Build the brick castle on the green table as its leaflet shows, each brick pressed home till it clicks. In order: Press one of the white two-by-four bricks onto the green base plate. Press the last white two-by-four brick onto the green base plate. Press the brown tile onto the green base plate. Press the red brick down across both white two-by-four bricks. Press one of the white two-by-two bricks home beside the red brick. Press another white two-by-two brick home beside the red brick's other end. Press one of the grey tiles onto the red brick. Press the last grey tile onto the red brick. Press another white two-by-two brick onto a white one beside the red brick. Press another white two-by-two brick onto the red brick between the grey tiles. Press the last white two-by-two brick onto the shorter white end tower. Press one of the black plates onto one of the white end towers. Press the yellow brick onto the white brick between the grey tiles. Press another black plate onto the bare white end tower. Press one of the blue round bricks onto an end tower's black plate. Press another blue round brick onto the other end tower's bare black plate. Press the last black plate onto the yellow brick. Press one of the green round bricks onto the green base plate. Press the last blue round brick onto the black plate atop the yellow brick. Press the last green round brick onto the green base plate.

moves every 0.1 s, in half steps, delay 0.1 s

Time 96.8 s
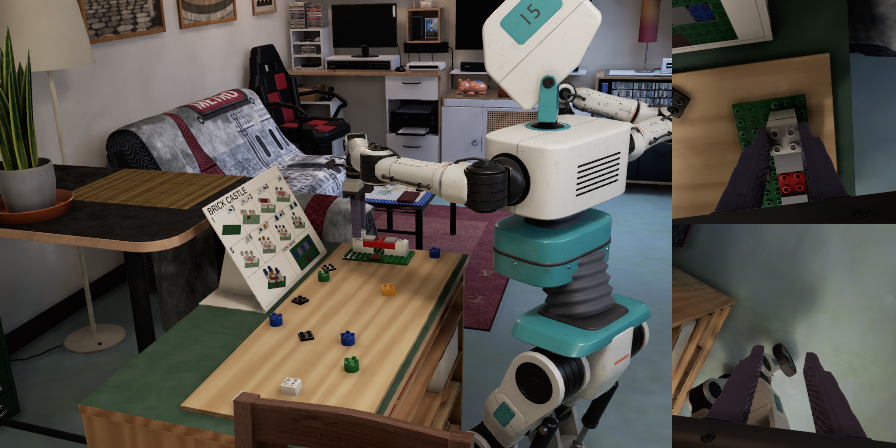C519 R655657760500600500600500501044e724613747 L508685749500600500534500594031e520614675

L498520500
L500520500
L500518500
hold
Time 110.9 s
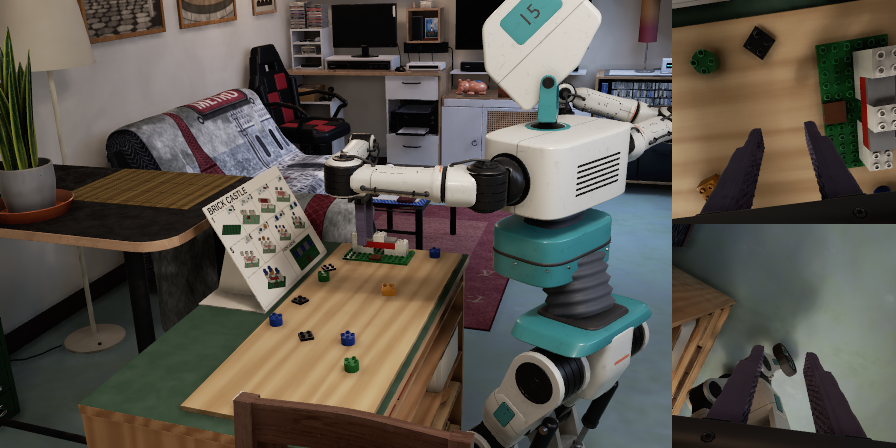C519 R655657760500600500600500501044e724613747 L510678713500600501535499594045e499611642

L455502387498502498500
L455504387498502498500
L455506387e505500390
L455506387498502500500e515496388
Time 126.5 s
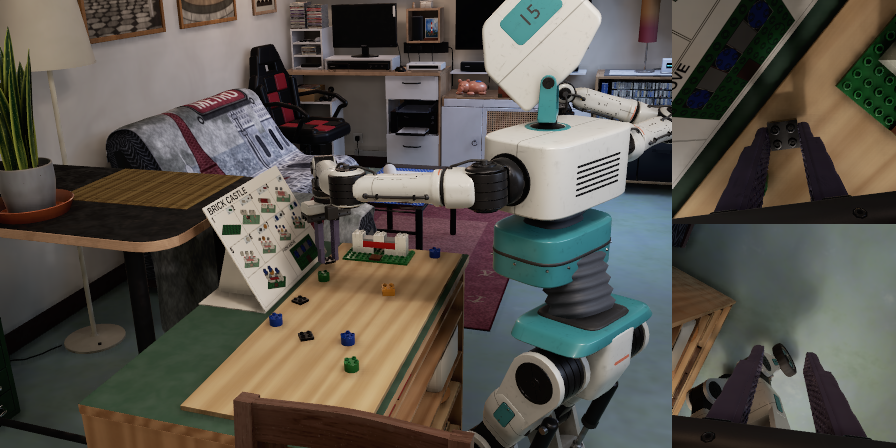C519 R655657760500600500600500501044e724613747 L486691721500600500589500545031e501618647

L533452541498468498500
L548458561500454500500
L558468574500444502500
L562480580500440502500
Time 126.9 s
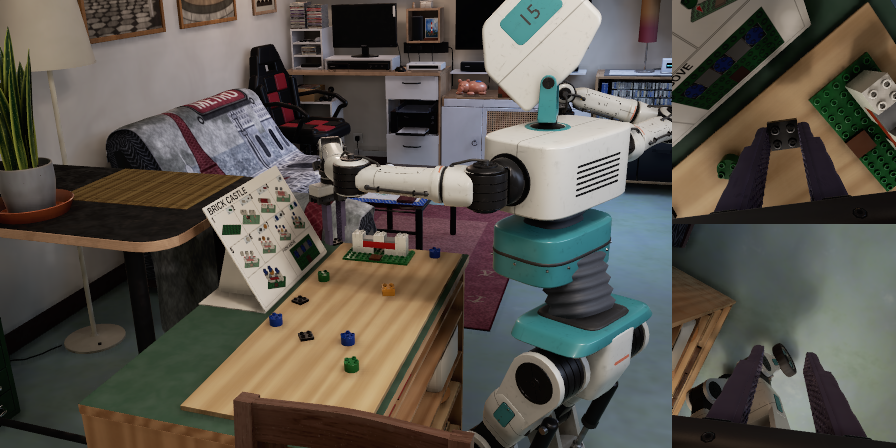C519 R655657760500600500600500501044e724613747 L493681730500600500576500565031e505614656

L560494576500442500500
L552502565502450500500
L535506545502464500500
L519508526502482500500
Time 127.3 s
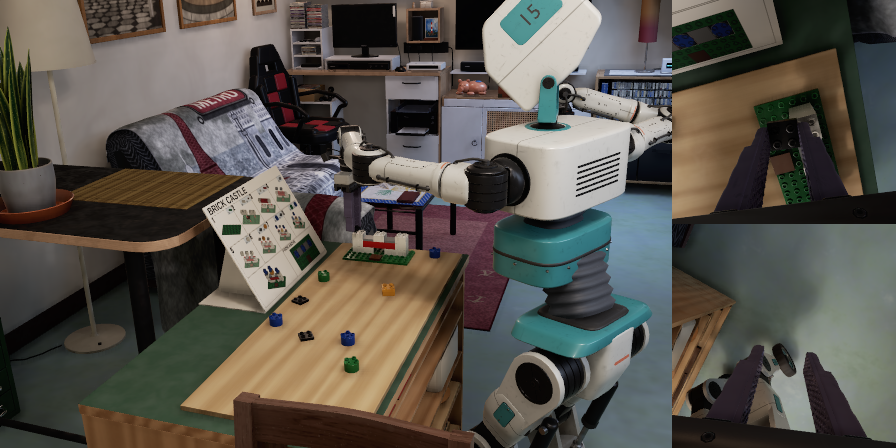C519 R655657760500600500600500501044e724613747 L506679746500600500542500591031e516612672

L508506512500492500500
hold
hold
hold
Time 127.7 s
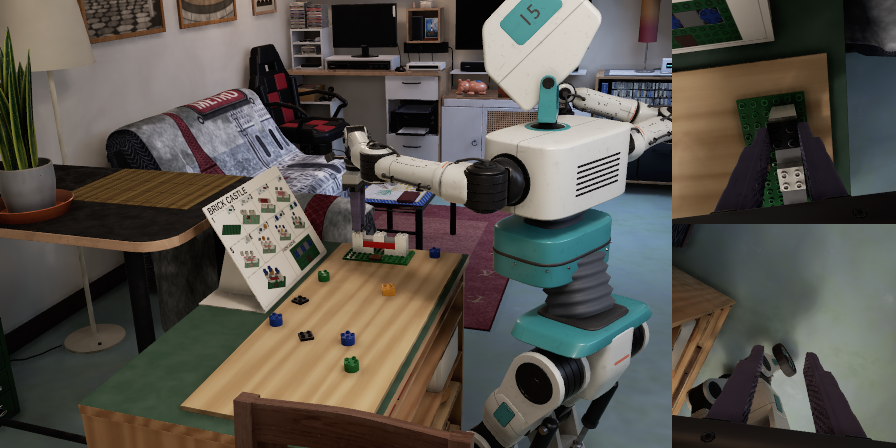C519 R655657760500600500600500501044e724613747 L508680749500600500533500594031e520613675

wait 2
L500502500
L500506502
L500508502
L502508500
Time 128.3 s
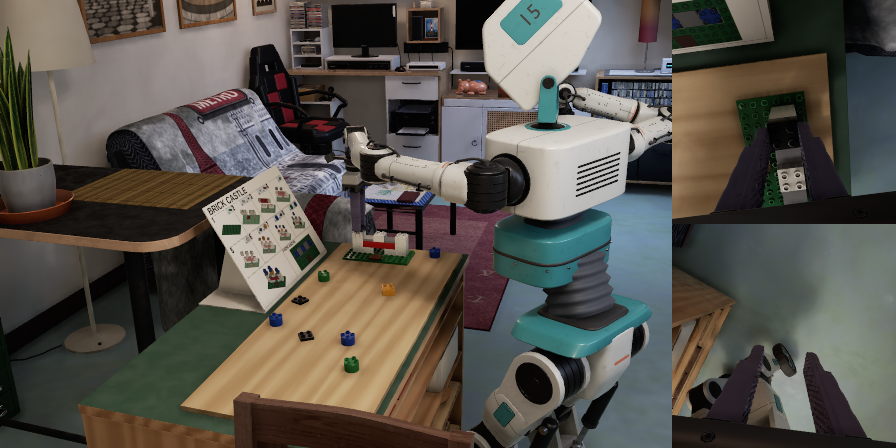C519 R655657760500600500600500501044e724613747 L508680749500600500533500594031e520613675

L500508500
L498508500
L500510500
L500516500
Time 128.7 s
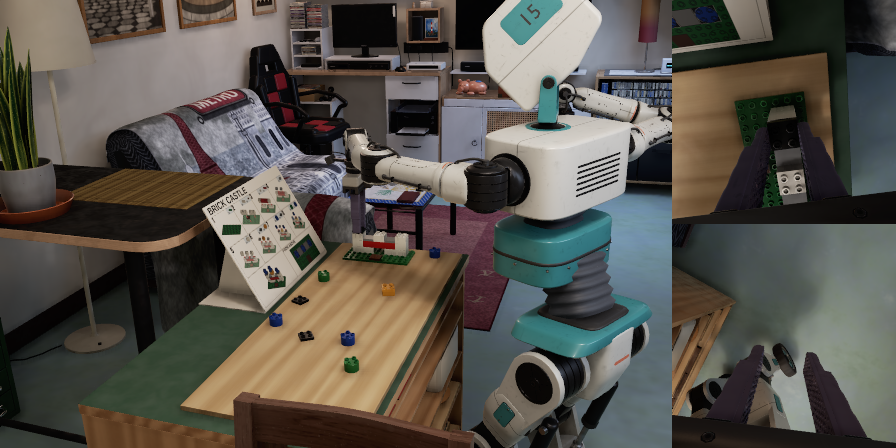C519 R655657760500600500600500501044e724613747 L509681750500600500534500594031e520614676

L500520500
L500522500
L500518500
hold
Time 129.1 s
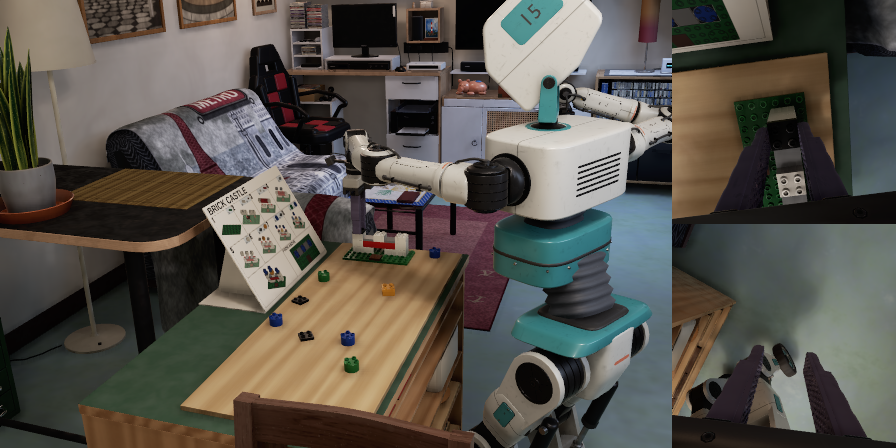C519 R655657760500600500600500501044e724613747 L509682750500600500534500594031e520614675

L500510500
L500504500
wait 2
L500502500500500500513
hold
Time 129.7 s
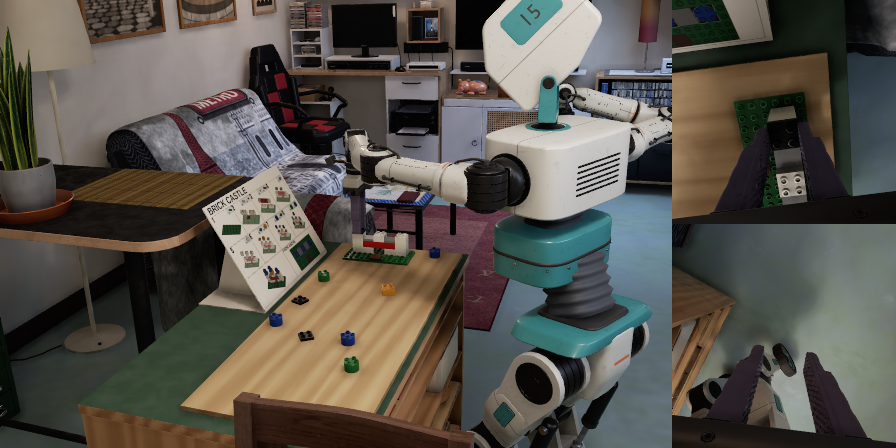C519 R655657760500600500600500501044e724613747 L509682750500600500534500594031e520614675

hold
hold
hold
hold
L500496498
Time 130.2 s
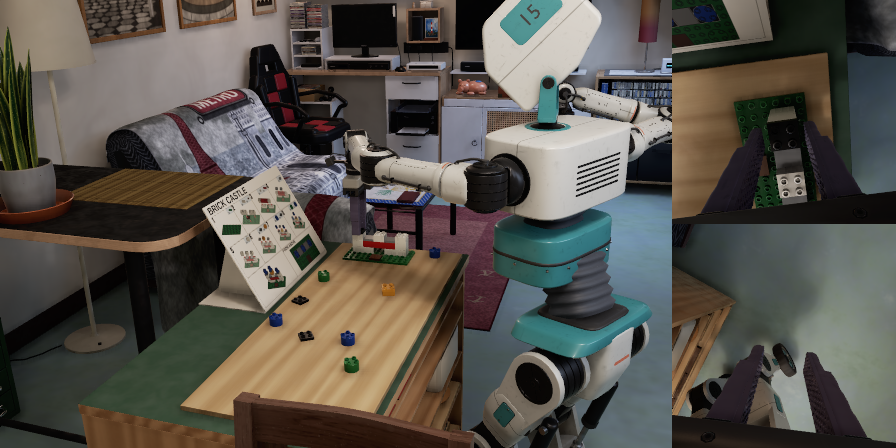C519 R655657760500600500600500501044e724613747 L509683750500600500534500594044e520614675

L500486496
L504478484500498500500
L509478460500494500500e459480457
L514486434500490500500e440484428
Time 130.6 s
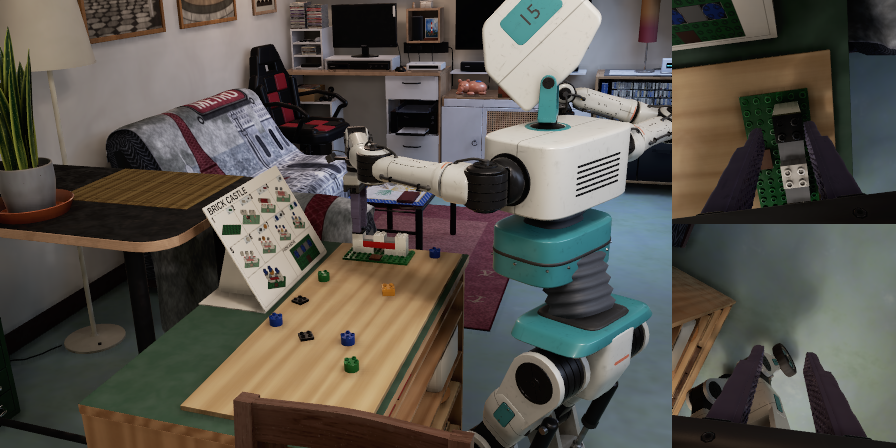C519 R655657760500600500600500501044e724613747 L509679747500600500533500595044e518613673

L518494408500488500500
L523502393500486498500
L525510383498484498500
L527518377498482498500
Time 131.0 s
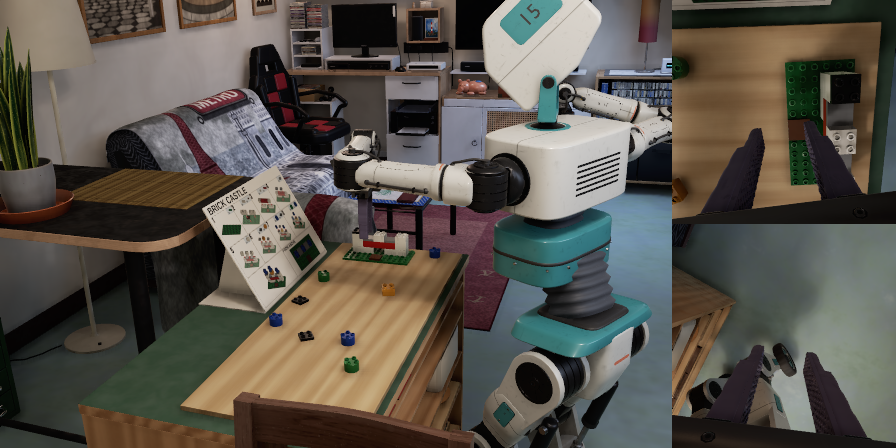C519 R655657760500600500600500501044e724613747 L514679726499600501523499597044e504611654

L527526375498482498500
L529530375498484498500
L529532375498484498500
L527530381496484498500
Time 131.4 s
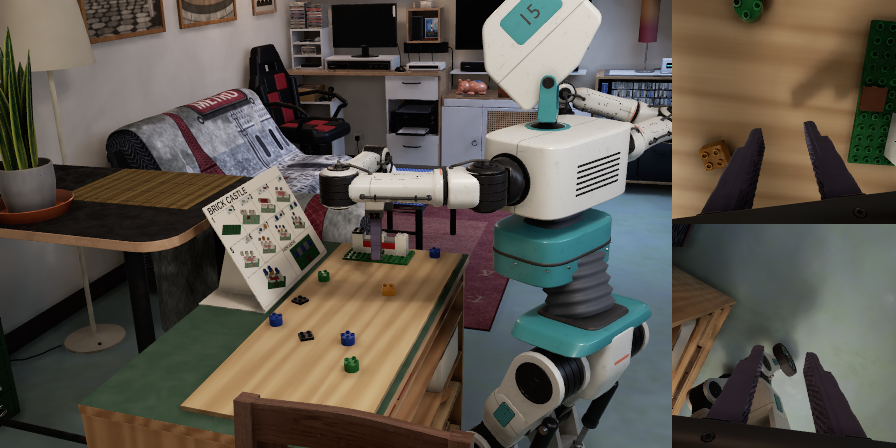C519 R655657760500600500600500501044e724613747 L520684699499600501511499599044e496613630

L523528393496484498500
L520524415498488498500
L511518448498494498500
L505512476498496498500
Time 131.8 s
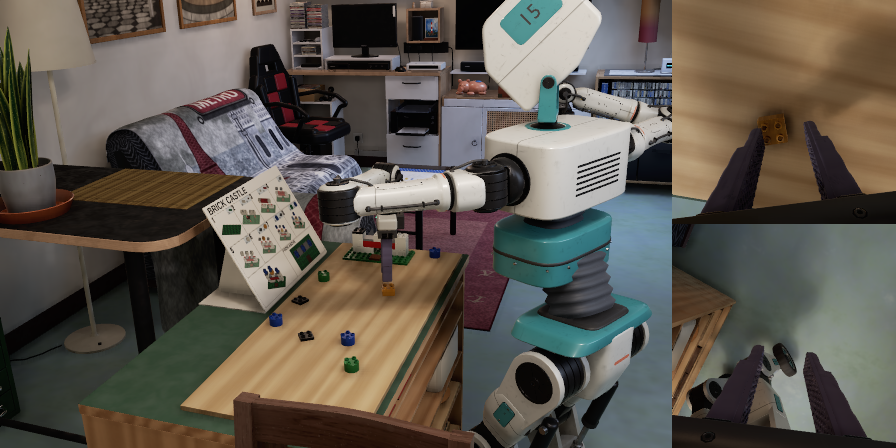C519 R655657760500600500600500501044e724613747 L524689678499600501501499600044e496616610

L502506492
hold
hold
hold
L500508500
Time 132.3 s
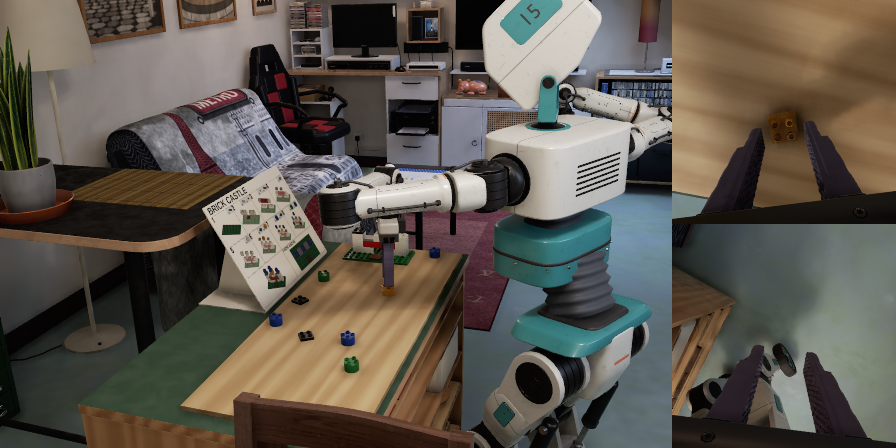C519 R655657760500600500600500501044e724613747 L525691677500600500499500600044e496617607

L500518498
L500526498
L498528498e500504500
L498522500e500502502
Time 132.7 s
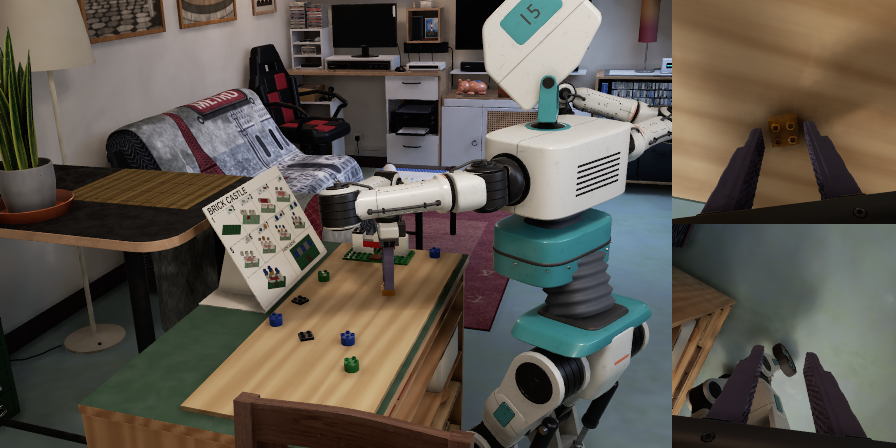C519 R655657760500600500600500501044e724613747 L525694676500600500499500600044e496618607

L500512500e500500502
hold
hold
hold
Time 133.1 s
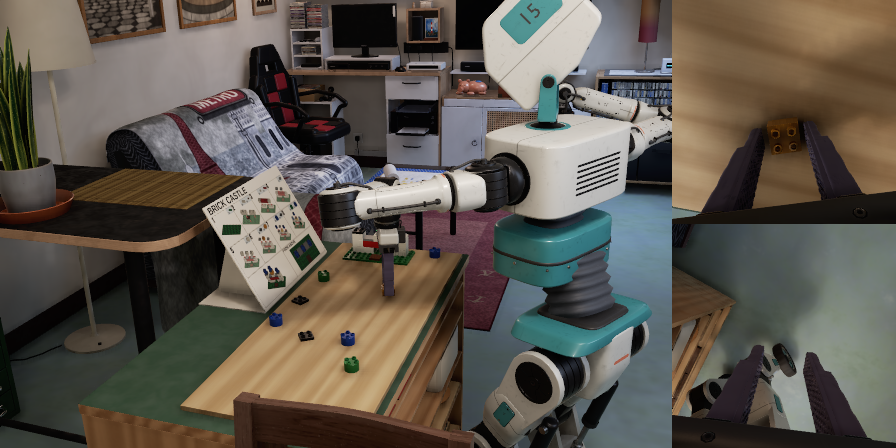C519 R655657760500600500600500501044e724613747 L524697676500600500499500600044e496618608

hold
L500500500500500500460
L500500500500500500460
L500500500500500500460
hold
L500500500500500500467
hold
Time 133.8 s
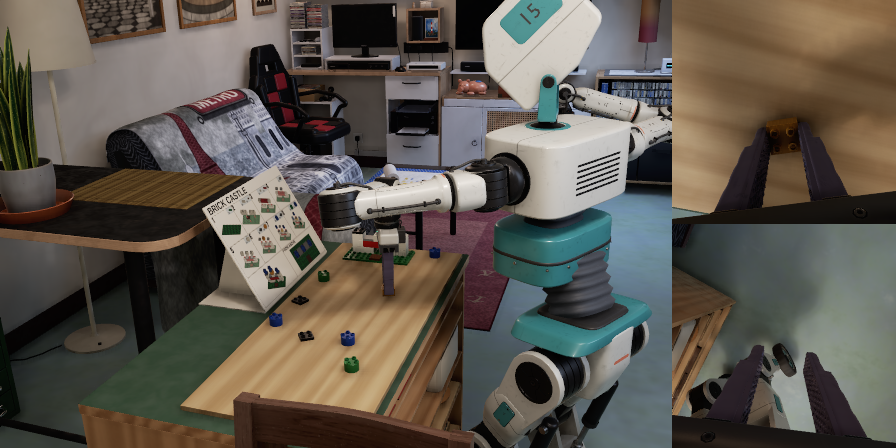C519 R655657760500600500600500501044e724613747 L524697676500600500499500600031e496618607

L500496500
L500488500
L500478502
L500472502
L500468514500502500500
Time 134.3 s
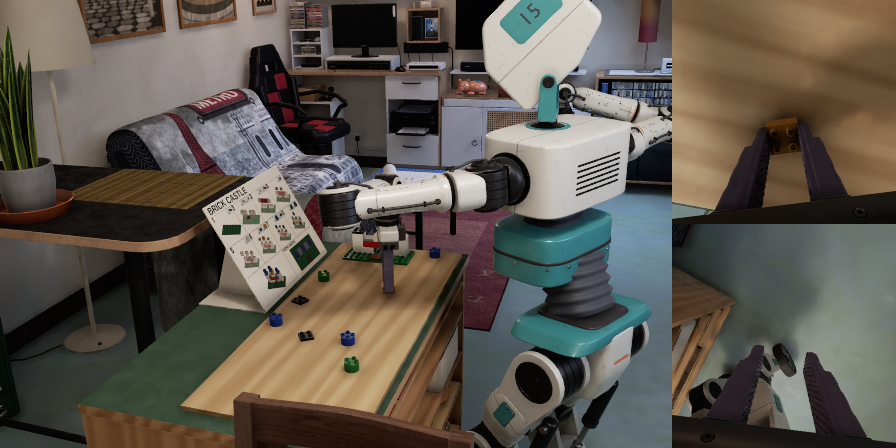C519 R655657760500600500600500501044e724613747 L524695676500600500499500600031e496617607

L499466536500506500500
L498464562498510500500
L498464590498514500500
L499466608500516500500
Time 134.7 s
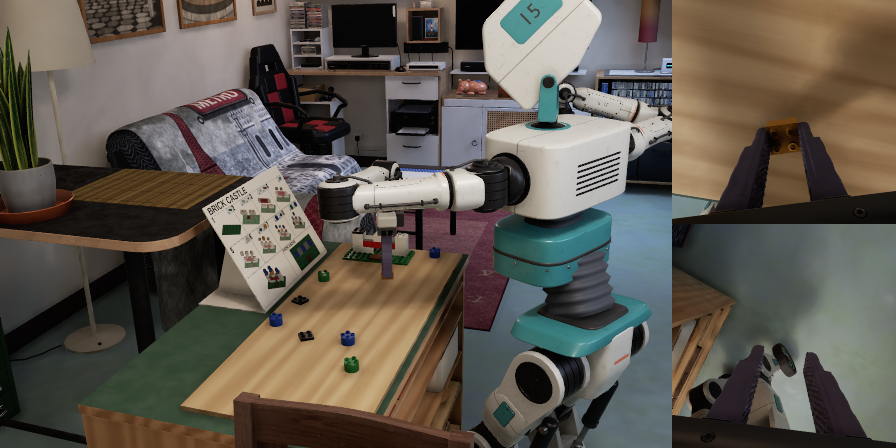C519 R655657760500600500600500501044e724613747 L524687684500600500504500600031e496615615

L499468614502516500500
L499472616502516502500
L499476618502518502500e529484603
L497484618502518500500e537484599
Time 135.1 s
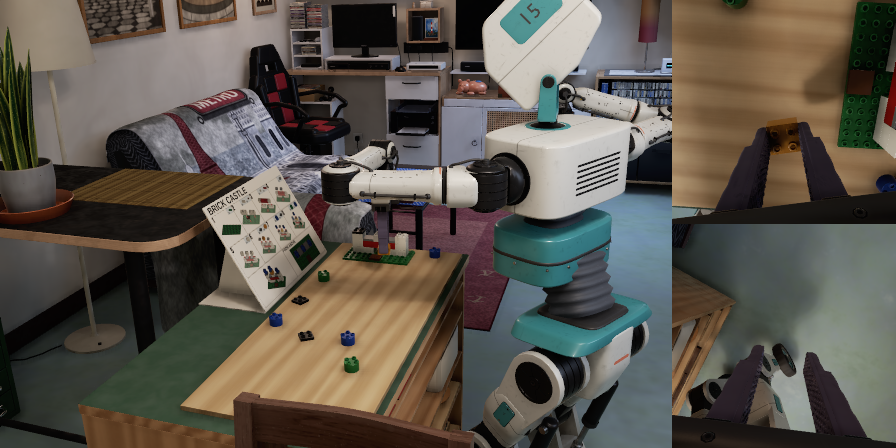C519 R655657760500600500600500501044e724613747 L524680709500600499516501599031e498613639

L497492618504518500500e545496599
L497498610504516502500e548502587
L498502594504512502500
L498506568502510502500
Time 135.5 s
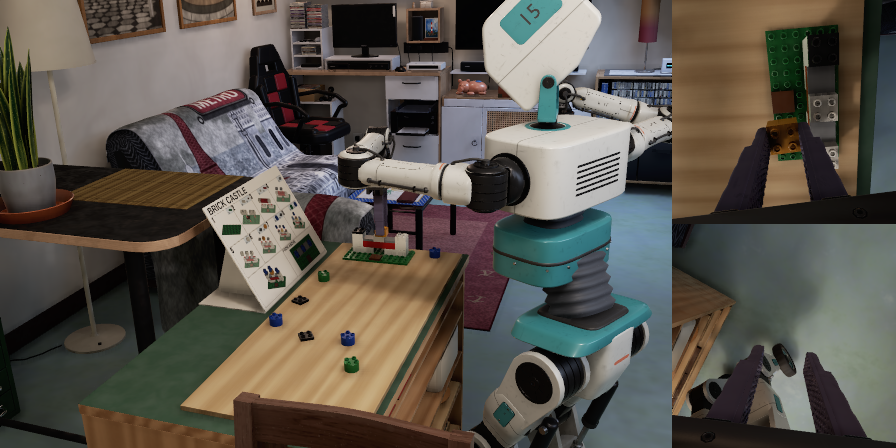C519 R655657760500600500600500501044e724613747 L524677734501600499529501596031e508611661

L497506540502506502500
L496506516
L496502504
hold
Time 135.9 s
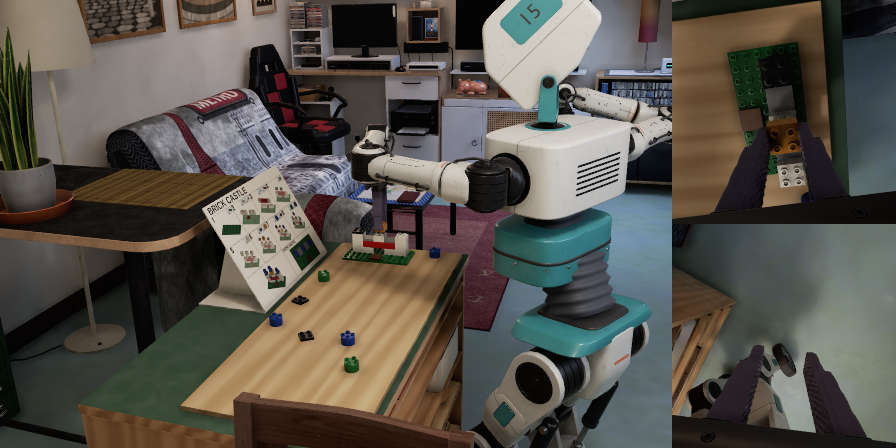C519 R655657760500600500600500501044e724613747 L524678744500600500534500594031e515611670

hold
L500500500
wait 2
L500502500
L500506500
L500508500
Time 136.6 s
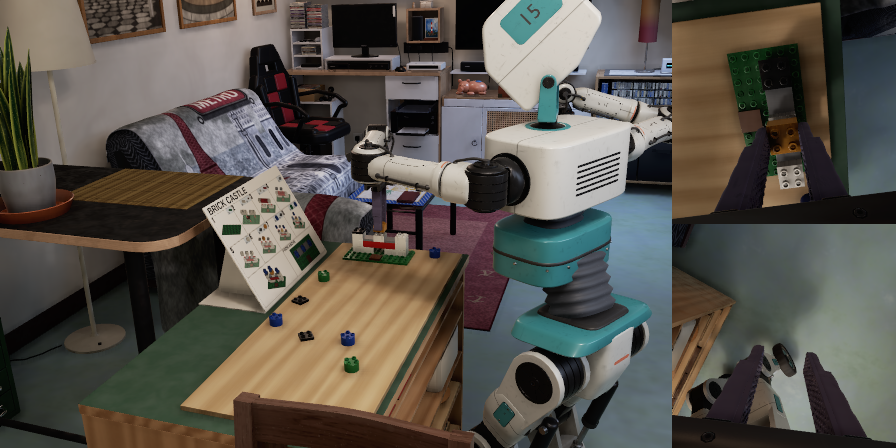C519 R655657760500600500600500501044e724613747 L524679744500600500533500594031e514612670

L500508500
L500508500
L500508500
L500510500
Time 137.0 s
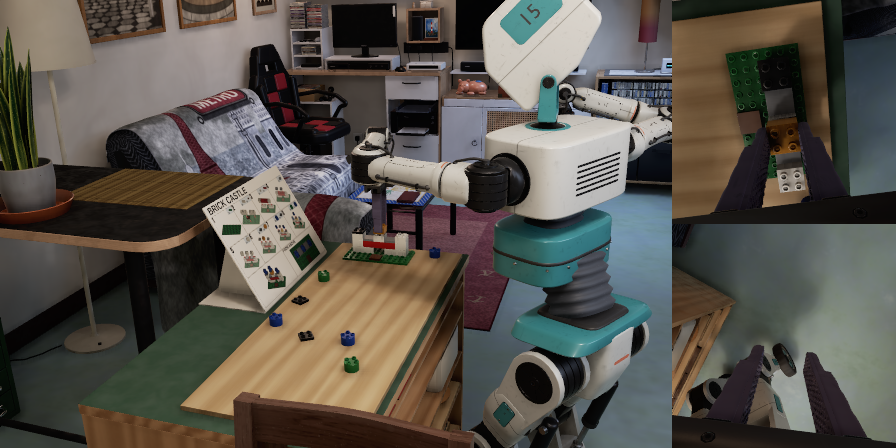C519 R655657760500600500600500501044e724613747 L524680744500600500533500594031e514612670

L500516500
L500520500
L500520500
hold
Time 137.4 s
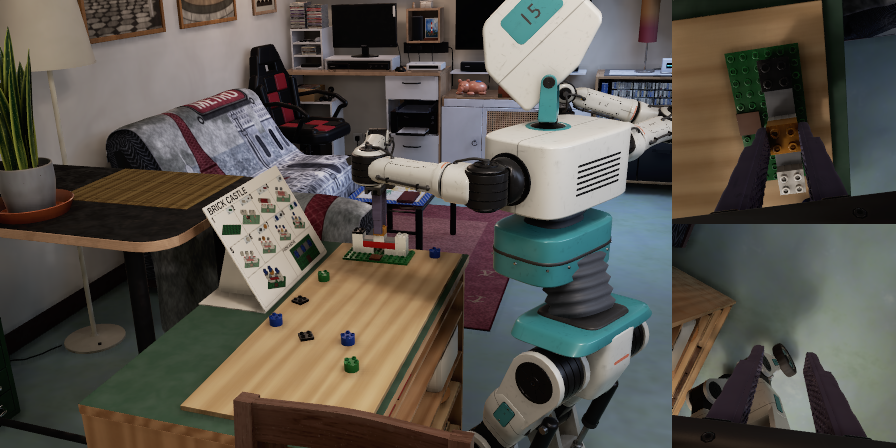C519 R655657760500600500600500501044e724613747 L524681744500600500534500594031e514613670

hold
L500510500
L500504500
L500502500
hold
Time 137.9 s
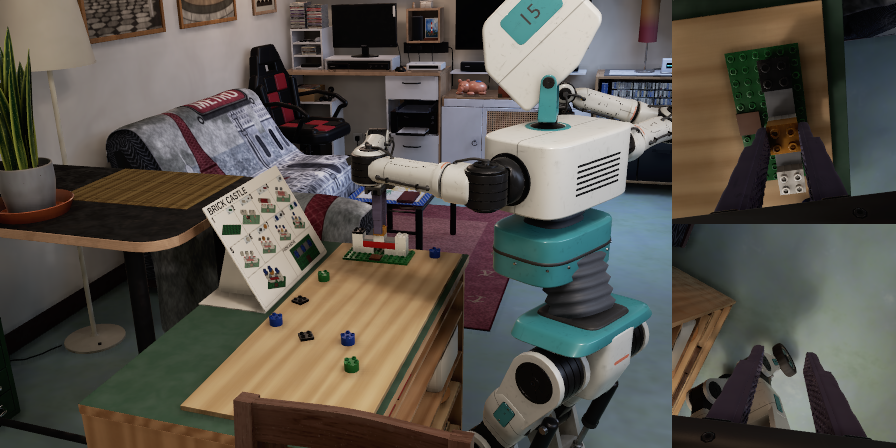C519 R655657760500600500600500501044e724613747 L524681744500600500534500594031e514613670

hold
L500502500500500500514
hold
hold
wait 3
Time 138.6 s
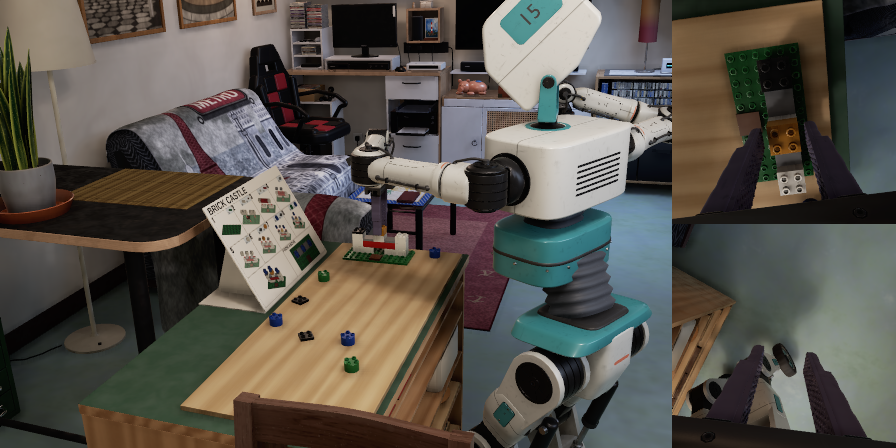C519 R655657760500600500600500501044e724613747 L523681744500600500534500594045e514613670

L500496500
L500488500
L498482500
L498478498
L492478488500502500500
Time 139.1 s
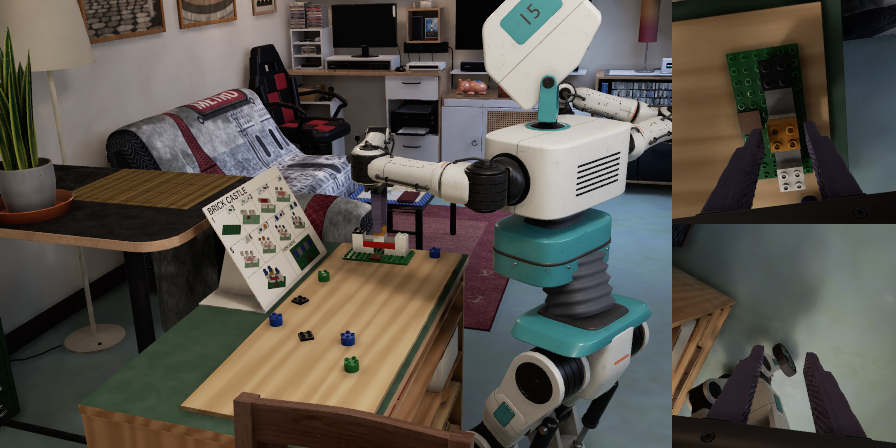C519 R655657760500600500600500501044e724613747 L523679744500600500534500594045e514612670

L479480473500504500500
L463486451500508500500
L446494429500512500500
L436502414498514498500
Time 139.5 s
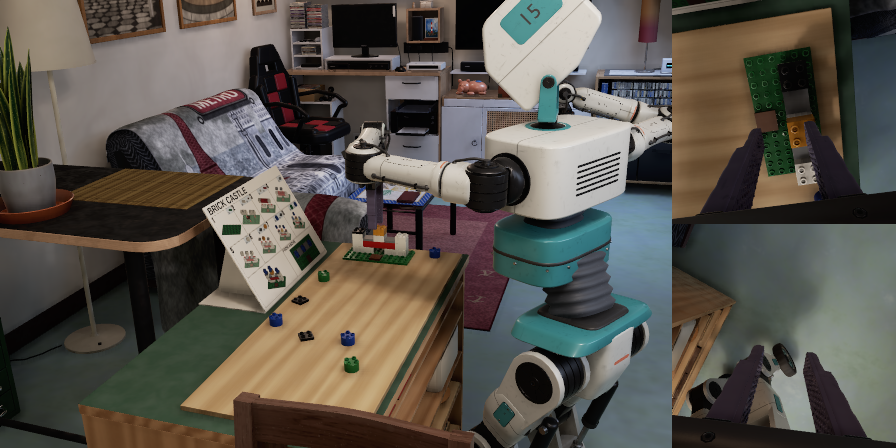C519 R655657760500600500600500501044e724613747 L519675738500600500537500593045e510610663

L432508408498514498500
L431516406498514500500
L431520406500514500500
L432524408500514500500
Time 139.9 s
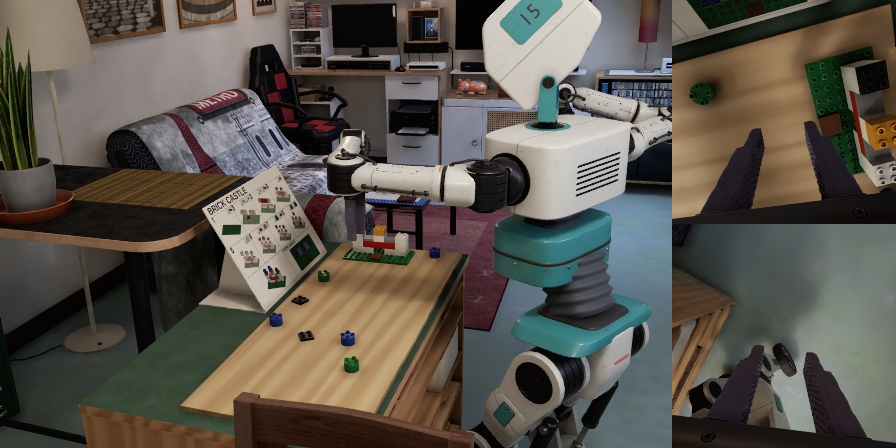C519 R655657760500600500600500501044e724613747 L504677718500600500547500588045e499611643

L432526408498514500500
L431528406498514500500
L431528406498514500500
L430526408498514500500
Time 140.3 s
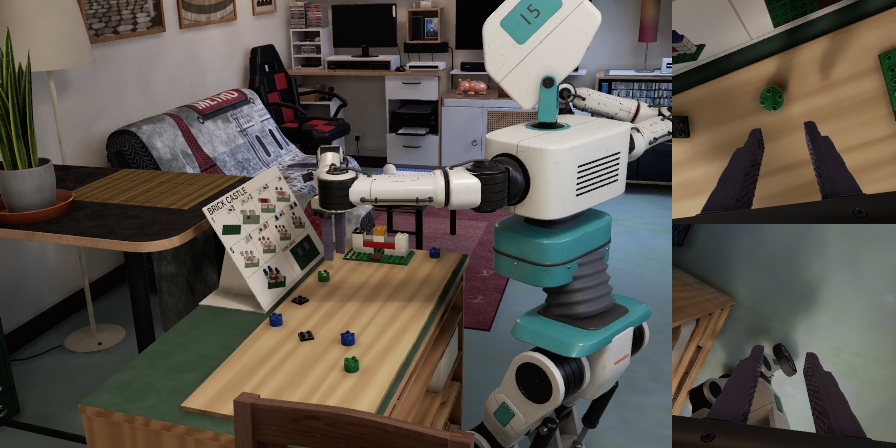C519 R655657760500600500600500501044e724613747 L489682698500600501556500583045e495614622

L432526408500514500500e504498428
L438524414500514500500e508500434
L446518427500512500500e509502448
L459516447498508500500
